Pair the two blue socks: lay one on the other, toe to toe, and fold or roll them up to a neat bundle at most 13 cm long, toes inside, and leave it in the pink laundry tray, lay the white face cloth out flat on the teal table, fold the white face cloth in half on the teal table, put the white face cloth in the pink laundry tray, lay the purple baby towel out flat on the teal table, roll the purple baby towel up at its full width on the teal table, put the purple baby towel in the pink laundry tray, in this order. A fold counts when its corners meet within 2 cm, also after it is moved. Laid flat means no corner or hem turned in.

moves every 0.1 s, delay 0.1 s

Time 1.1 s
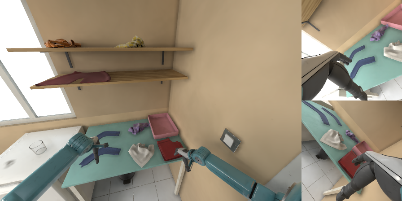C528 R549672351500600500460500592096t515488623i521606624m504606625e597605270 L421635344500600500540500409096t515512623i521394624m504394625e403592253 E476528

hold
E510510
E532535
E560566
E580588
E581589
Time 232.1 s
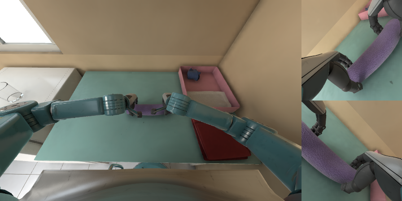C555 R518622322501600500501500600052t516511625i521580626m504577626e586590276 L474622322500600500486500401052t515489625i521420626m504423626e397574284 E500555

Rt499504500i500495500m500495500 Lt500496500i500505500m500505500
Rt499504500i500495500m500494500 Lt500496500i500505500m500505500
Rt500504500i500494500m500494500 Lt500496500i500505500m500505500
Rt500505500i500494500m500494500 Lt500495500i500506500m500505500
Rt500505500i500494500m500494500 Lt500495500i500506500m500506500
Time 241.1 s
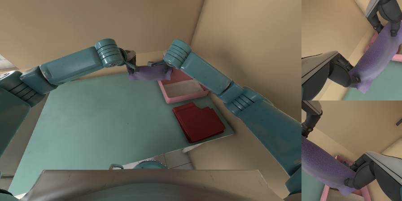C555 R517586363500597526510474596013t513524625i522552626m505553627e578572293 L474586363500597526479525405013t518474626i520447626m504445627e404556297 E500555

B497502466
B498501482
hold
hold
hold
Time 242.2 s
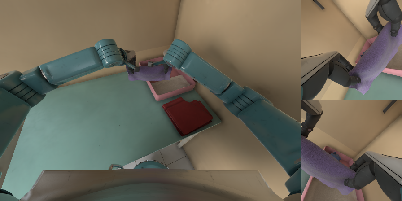C555 R518587366500596527508473596013t512524625i522552626m505553627e577571295 L475586365500596527481526405012t518474626i520447626m504445627e405556297 E500555

R521503547504492499500 L524503528504491499500
R519503546505492500500 L523503528504491499500
R519502546505492500500 L522502527505491499500
R519502546505492499500 L523503527505491499500
R520504546505492499500 L523504527505491499500
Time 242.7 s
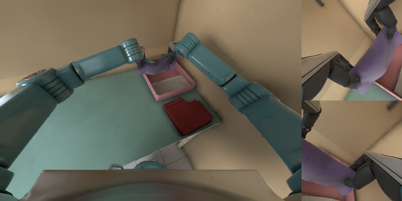C555 R529588391497594533494467594013t513524625i522552626m505553627e578567297 L488588379497594533498533406013t517474626i520447626m504445627e425558303 E500555

R519507545505492499500 L521508527505491499500e541498504
R517517539504494500500 L519518526504494499500e541500502
R515528531 L517528524
R512535517 L513535515
R508536505 L508536504e518507497
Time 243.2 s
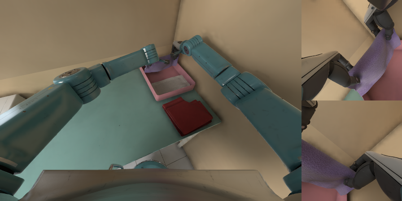C555 R537599408495593537486463592013t514524625i522552626m505553627e568562300 L497599392495593536506537407013t516474626i520447626m504445627e446559302 E500555

R506534496 L505533496e508508497
R505530491 L504529492e504512495
R505526489 L504527489e502514495
R505522488 L505523487501499500500e501513496
R506521487 L505521486
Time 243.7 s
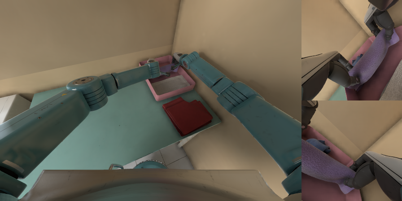C555 R540614404495593537486463592013t514524625i522552626m505553627e571571297 L500615388495593537507538408013t516474626i520447626m504445627e449565300 E500555

R505519488 L506518488
R503511493 L503511492
R501504497 L501504497
hold
hold
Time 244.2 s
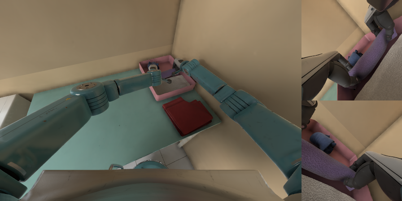C555 R541620401495593537486463592013t514524625i522552626m505553627e574575294 L502620384495593538507538408013t516474626i520447626m504445627e449568299 E500555

Ri498490496m500492496 Li500511496
Rt502509498i499499499m499501498 Lt500490497i501502499m500499498
Rt501496500i500517501m499515500 Lt499505499i501484501m500488499
Rt501487500i500528499m500524499 Lt499515499i500471500m500478499
Rt501484500i499526498m500526498 Lt499516499i499472498m500480499
Rt501487499i499518497 Lt500514499i499479497m500484499
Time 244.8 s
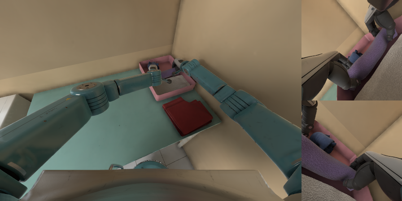C555 R541620401495593537486463592046t515515625i521577626m504575627e574575294 L501620384495593538507538408045t515485625i521423627m504426626e449568299 E500555

Rt500495499i500507499 Lt500506499i500492498m500490499
Rt500499500 Lt500501500i500499500m500495500
hold
hold
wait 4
R500498500 L500498500
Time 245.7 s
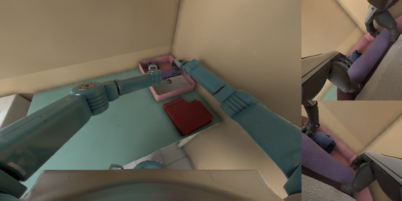C555 R541620401495593537486462592059t515510625i521584625m504584625e574575294 L501620384495592538507538408058t515490624i521417626m504417626e449568299 E500555

R499489501e504493502 L499489501
R499479501 L499479501
R498472501 L498472501
R497470501 L497470501499500500500
R494469500 L494470499
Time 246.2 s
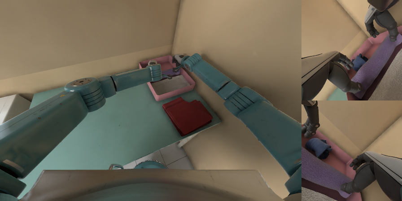C555 R540609401495593537486462592059t515510625i521584625m504584625e577571295 L501609384495593537507537408058t515490624i521417626m504417626e445564301 E500555

R489469497499499500500 L488470494499500500500
R479472491497499500500 L477474485498499501500e467489505
R470474486496498501500 L467479478496499501500e458490502
R466477483496498501500 L462483474495499501500e455491499
R465477483496499501500 L461483473495498501500
